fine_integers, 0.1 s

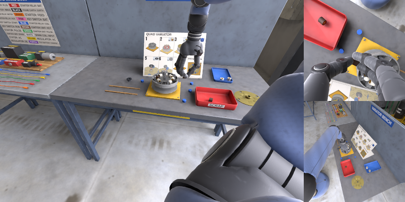R 474 -652 136, 3 2 -100, 52 86 3, 3, tips 0 -14 176, 15 4 176, -15 18 178. Base. Head -43 39. Camera 115 -67 484, 57 -53 -63, -68 -73 0
47431,-65189,13648,8369,30000,417,274,0,-1442,17611,1517,400,17610,-1517,1764,17833,0,0,0,-7481,6774

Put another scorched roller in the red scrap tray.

42877,-68416,12166,8410,30096,192,0,0,-444,17211,1517,42,17419,-1517,477,17335,-1,-2,-3,-7475,6775
